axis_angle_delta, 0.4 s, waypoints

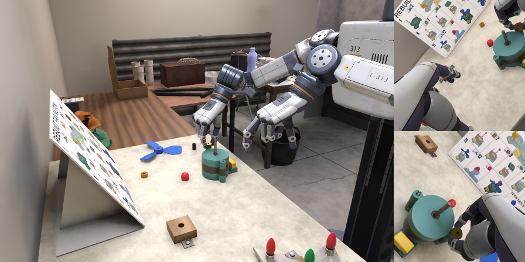R 588 -154 85, 3 -1 -100, 96 29 3, 8, tips 15 30 124, 16 61 125, 6 45 63, -10 43 56, -22 42 51. L 528 73 162, 0 0 -100, -94 34 0, 96, tips 15 11 123, 24 -104 125, 6 -104 125, -10 -40 66, -21 -39 60. Base. Camera 942 578 462, -37 -85 -38, -92 40 -2

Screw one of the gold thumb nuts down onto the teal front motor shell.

right position: 0.0 0.0 0.0; rotation: 0.02 -0.01 -1.00 39.8; gripper: 0.0; thumb: 0.2 1.3 -0.4; index: 0.2 -1.4 -0.5; middle: 0.0 0.0 0.0; ring: 0.0 0.0 0.0; little: 0.0 0.0 0.0
left position: 0.0 0.0 0.0; gripper: 9.6; thumb: 0.0 0.0 0.0; index: 0.0 0.0 0.0; middle: 0.0 0.0 0.0; ring: 0.0 0.0 0.0; little: 0.0 0.0 0.0
base: 0.0 0.0 0.0
